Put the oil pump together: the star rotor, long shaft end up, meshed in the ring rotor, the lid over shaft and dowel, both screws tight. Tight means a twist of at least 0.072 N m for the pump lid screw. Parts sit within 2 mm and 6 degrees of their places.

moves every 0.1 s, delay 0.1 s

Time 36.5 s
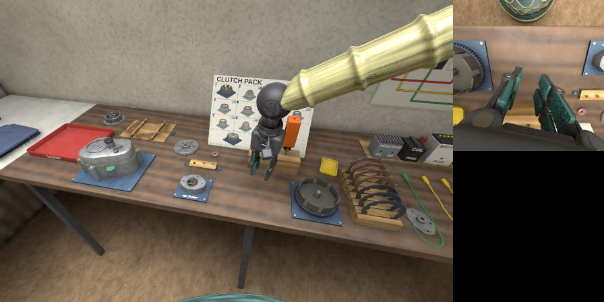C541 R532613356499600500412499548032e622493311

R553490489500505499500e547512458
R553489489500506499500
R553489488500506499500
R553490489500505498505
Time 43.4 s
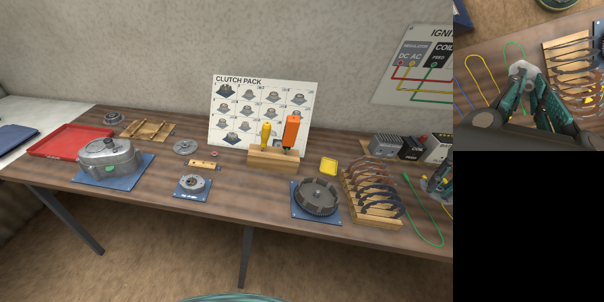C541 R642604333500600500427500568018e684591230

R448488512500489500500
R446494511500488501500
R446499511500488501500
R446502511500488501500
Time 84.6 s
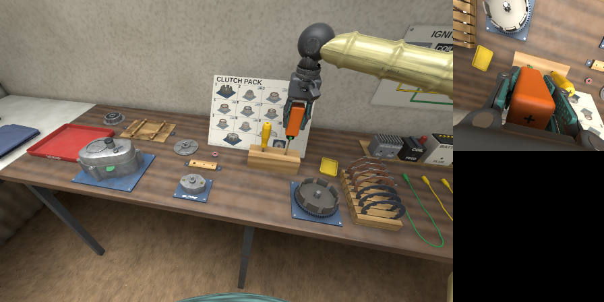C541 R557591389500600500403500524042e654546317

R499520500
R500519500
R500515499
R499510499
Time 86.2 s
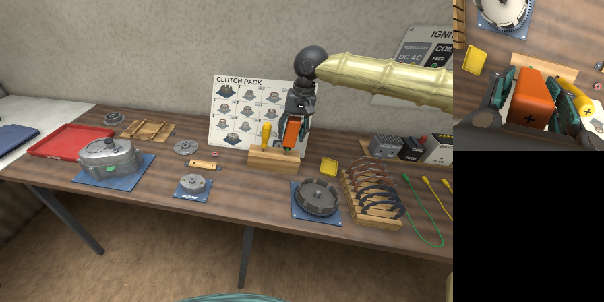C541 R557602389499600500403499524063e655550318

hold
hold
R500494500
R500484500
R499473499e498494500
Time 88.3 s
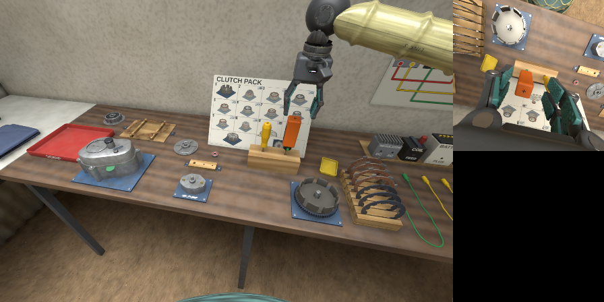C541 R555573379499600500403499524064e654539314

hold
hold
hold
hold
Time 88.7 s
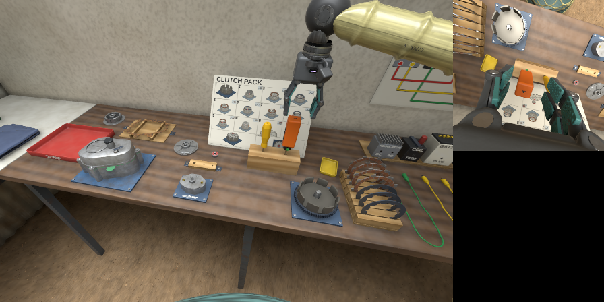C541 R555573379499600500403499524064e654539314

done
